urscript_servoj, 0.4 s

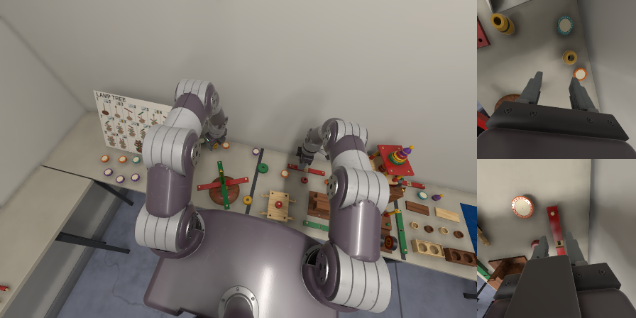R joints -3 72 17 59 0 31 -87, 544 -164 58, 0 0 -100, 100 0 0, 37. L joints 5 50 34 72 -32 20 -95, 512 268 115, 10 19 -98, 87 -49 -1, 54. Torso joints 857. Base. Camera 9 17 916, 49 13 -86, 25 -97 0
servoj([-0.0516, 1.2651, 0.2932, 1.0328, 0.0004, 0.5440, -1.5211]) # right
rq_move(155) # right
servoj([0.0839, 0.8705, 0.5884, 1.2515, -0.5580, 0.3571, -1.6532]) # left
rq_move(109) # left
set_torso([0.857])
set_base([0.000, 0.000, 0.0000])

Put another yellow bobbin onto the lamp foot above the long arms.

servoj([0.0215, 1.0513, 0.6168, 0.8972, -0.8653, 0.6058, -1.1333]) # left
